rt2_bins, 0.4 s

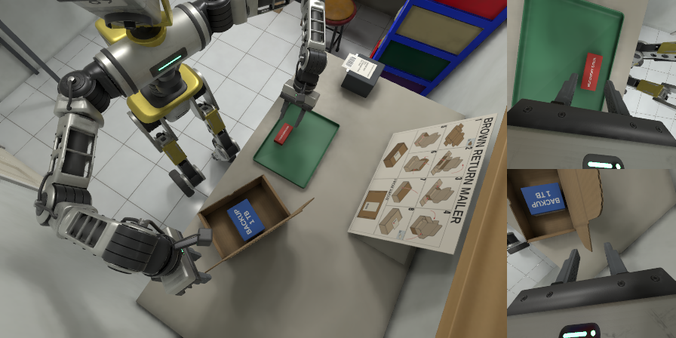R 576 -271 1111, 32 15 -93, 94 -18 30, 44. L 393 226 944, 11 -39 -91, -96 -28 0, 48. Base. Camera 646 -188 1702, -25 25 -94, 68 74 1

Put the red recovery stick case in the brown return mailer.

0 128 128 128 128 128 128 153 130 118 103 129 127 127 151 128 128 128
